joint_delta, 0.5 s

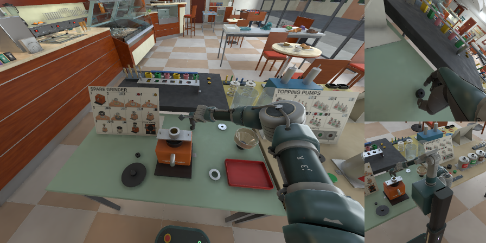R joints 88 16 -122 69 63 -33 62, 683 -3 33, -1 1 -100, 96 27 0, 21, tips 15 22 124, 15 72 125, 6 43 74, -10 40 65, -21 39 59. Torso joints 693. Base. Head 6 46. Camera 135 6 636, 69 7 -72, 10 -99 0

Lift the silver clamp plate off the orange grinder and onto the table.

R500498501499500499500515t500486502i503516502m499506523r500500501l501500501
